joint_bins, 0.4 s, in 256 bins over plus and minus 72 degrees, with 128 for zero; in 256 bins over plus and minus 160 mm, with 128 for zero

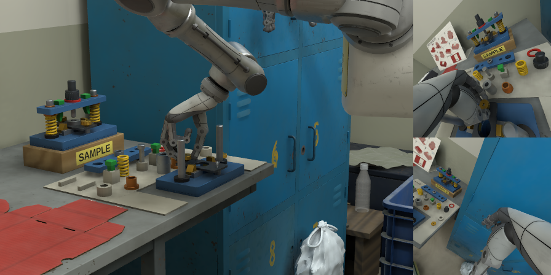R joints -30 74 70 131 -89 103 -141, 288 -456 312, -11 12 -99, 94 -31 -14, 104, tips 9 -10 133, 25 112 135, 7 113 135, -11 113 131. L joints 99 12 -110 119 54 -85 150, 474 -113 53, 0 0 -100, -98 -20 0, 19, tips 16 -32 134, 26 -67 136, 7 -68 135, -11 -43 71. Torso joints 706. Camera 89 1317 466, 22 -94 -25, -97 -23 -1

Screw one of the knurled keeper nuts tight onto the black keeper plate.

128 128 128 128 128 128 128 255 128 128 128 128 128 128 128 128 128 128 128 128 129 135 120 133 106 145 108 7 128 127 127 128 129 128 128 129 128 128 128 125 129
